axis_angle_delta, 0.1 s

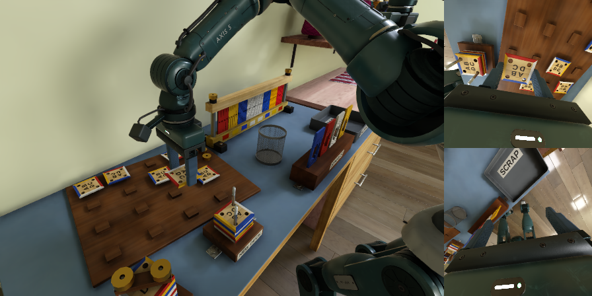R 400 -116 302, 0 0 -100, 0 -100 0, 110. L 206 569 126, 0 0 -100, 92 40 0, 58. Base. Camera -196 607 439, 81 -25 -53, -29 -96 2

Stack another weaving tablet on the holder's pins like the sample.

right position: 0.0 0.0 0.0
left position: -4.8 -1.9 1.5; rotation: 0.01 -0.02 1.00 3.0; gripper: 4.8
base: 0.0 0.0 0.0
